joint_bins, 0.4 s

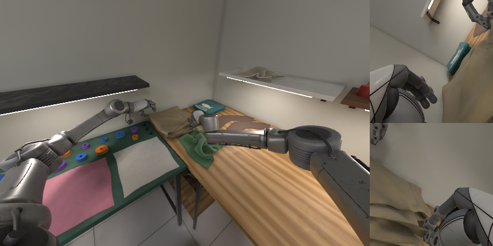R joints 84 24 -94 76 14 -37 94, 801 142 56, 41 22 -88, 77 42 47, 0, tips 19 53 131, 27 62 137, 6 49 130, -11 51 132. L joints 38 66 -29 72 -75 27 119, 787 439 106, 64 4 -77, -63 60 -49, 45, tips 13 -20 134, 25 -81 135, 7 -81 136, -11 -82 131. Torso joints 559. Base. Head 15 33. Camera 142 26 498, 81 22 -55, 26 -97 0

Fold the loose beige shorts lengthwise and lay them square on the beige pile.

127 129 128 130 127 127 128 0 128 128 128 128 128 128 128 128 128 128 128 128 128 128 128 128 128 128 128 111 128 128 128 128 128 128 128 128 128 128 128 128 128 128 128 128 128 128
